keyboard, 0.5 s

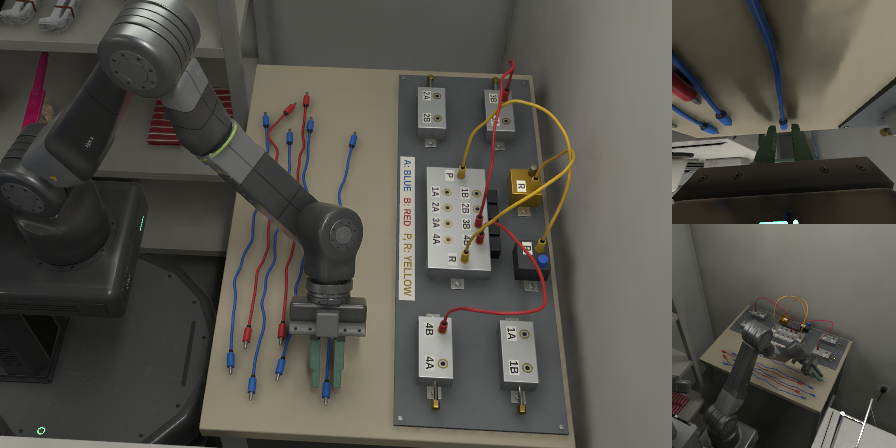R -13 1122 506, -3 71 -71, 100 0 -3, 21. Base. Camera 1948, 0 82 57, 100 0 0

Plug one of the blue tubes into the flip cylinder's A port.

> a1 f9 s3 x21
